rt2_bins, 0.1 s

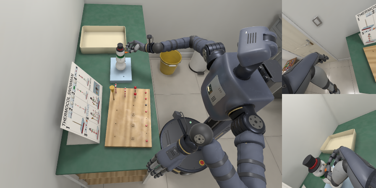R 549 -465 201, 91 22 -35, 20 -97 -9, 1, tips 17 35 105, 19 57 108, 7 44 65, -10 42 57, -22 41 52. L 462 316 349, 0 0 -100, -92 -38 0, 96, tips 15 12 123, 21 -106 124, 4 -106 125, -13 -107 122, -28 -104 102. Base. Camera 619 468 1090, -12 -53 -84, -99 11 7

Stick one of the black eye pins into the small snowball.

0 128 128 128 128 128 128 255 128 128 128 128 128 128 128 128 128 128 128 128 128 128 128 128 128 128 128 128 128 0 128 128 128 128 128 128 128 128 128 128 128 128 128 128 128 128 128 128
